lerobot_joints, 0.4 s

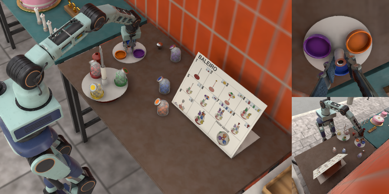R joints -11 75 12 55 9 40 116, 683 272 43, 11 33 -94, -94 34 1, 27. Torso joints 406. Base. Camera -202 -1103 1463, 39 53 -75, 81 -59 0
{"j1.pos": -10.8, "j2.pos": 75.4, "j3.pos": 11.7, "j4.pos": 54.6, "j5.pos": 9.0, "j6.pos": 40.0, "j7.pos": 116.4, "grip.pos": 20, "t1.pos": 406.4, "forward.pos": 0.0, "left.pos": 0.0, "turn_left.pos": 0.0}

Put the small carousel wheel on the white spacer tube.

{"j1.pos": -8.3, "j2.pos": 67.1, "j3.pos": 14.7, "j4.pos": 60.7, "j5.pos": 6.3, "j6.pos": 43.7, "j7.pos": 114.1, "grip.pos": 12, "t1.pos": 406.6, "forward.pos": 0.0, "left.pos": 0.0, "turn_left.pos": 0.0}
